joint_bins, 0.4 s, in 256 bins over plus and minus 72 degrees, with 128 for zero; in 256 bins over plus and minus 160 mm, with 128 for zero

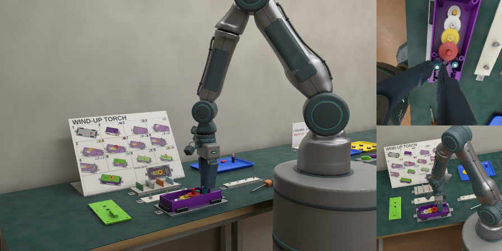R joints -35 26 137 -1 18 144, 330 206 862, 0 -1 -100, 95 -30 0, 13. Torso joints 181. Base. Camera -553 1026 1245, 76 -64 -15, -65 -76 -2

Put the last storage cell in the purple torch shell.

128 130 128 128 126 128 28 128 128 128 128
